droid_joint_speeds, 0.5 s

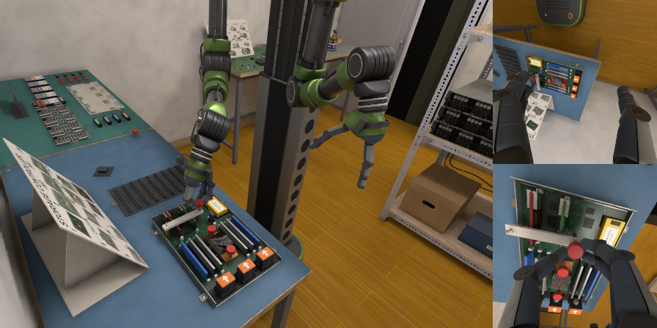R joints -48 13 74 -26 -56 -136, 457 135 92, -1 -1 -100, -98 -22 2, 19, tips 0 -19 146, 12 17 147, -12 18 146. L joints 57 -14 141 -5 -101 -146, 258 434 304, 18 -26 -95, 4 97 -25, 126, tips 0 75 146, 12 -74 147, -12 -74 146. Torso joints 827. Base. Camera 872 681 702, -62 -55 -57, -70 71 7

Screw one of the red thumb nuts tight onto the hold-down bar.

[0.00, 0.00, 0.00, 0.02, 0.00, -0.03, 1.00, 0.000, 0.041, -0.022, 0.000, -0.032, -0.015, 0.000, -0.031, -0.014, -0.01, 0.00, 0.00, 0.00, 0.00, 0.00, 0.00, 0.000, 0.000, 0.000, 0.000, 0.000, 0.000, 0.000, 0.000, 0.000, 0.000, 0.000, 0.000, 0.000]
